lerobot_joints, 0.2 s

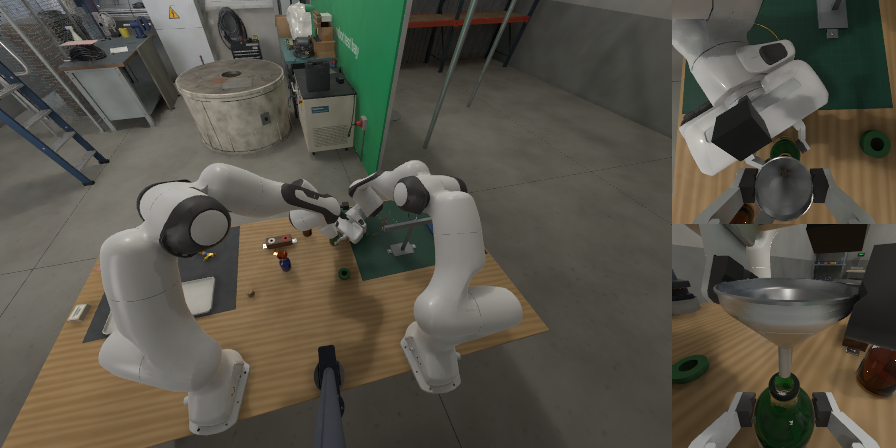R joints -2 55 14 97 54 88 30, 542 -89 907, -58 80 -16, 81 59 0, 47. L joints 19 30 24 116 31 18 103, 542 -88 994, 4 -49 -87, -100 -7 0, 43. Camera -84 -10 1758, 63 -9 -77, -14 -99 0
{"right_j1.pos": -2.3, "right_j2.pos": 54.5, "right_j3.pos": 13.6, "right_j4.pos": 96.7, "right_j5.pos": 53.9, "right_j6.pos": 88.3, "right_j7.pos": 30.5, "right_grip.pos": 59, "left_j1.pos": 18.9, "left_j2.pos": 29.9, "left_j3.pos": 24.3, "left_j4.pos": 116.3, "left_j5.pos": 31.4, "left_j6.pos": 18.2, "left_j7.pos": 103.4, "left_grip.pos": 54}

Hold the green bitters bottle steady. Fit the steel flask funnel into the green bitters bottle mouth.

{"right_j1.pos": -2.3, "right_j2.pos": 54.6, "right_j3.pos": 13.6, "right_j4.pos": 96.7, "right_j5.pos": 53.9, "right_j6.pos": 88.3, "right_j7.pos": 30.6, "right_grip.pos": 49, "left_j1.pos": 19.6, "left_j2.pos": 30.2, "left_j3.pos": 23.6, "left_j4.pos": 116.2, "left_j5.pos": 30.8, "left_j6.pos": 18.1, "left_j7.pos": 104.0, "left_grip.pos": 42}
